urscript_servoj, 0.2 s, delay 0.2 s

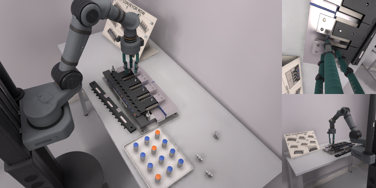R joints -33 17 23 104 -16 61 22, 529 185 926, 0 0 -100, -38 -92 0, 44. Torso joints 708. Base. Camera 209 -660 1746, 27 60 -75, 92 -40 1
servoj([-0.5775, 0.2914, 0.4037, 1.8234, -0.2843, 1.0698, 0.3856])
rq_move(168)
set_torso([0.708])
set_base([0.000, 0.000, 0.0000])

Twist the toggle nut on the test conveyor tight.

servoj([-0.6065, 0.2961, 0.3748, 1.8743, -0.2806, 1.0417, 0.4275])
rq_move(248)
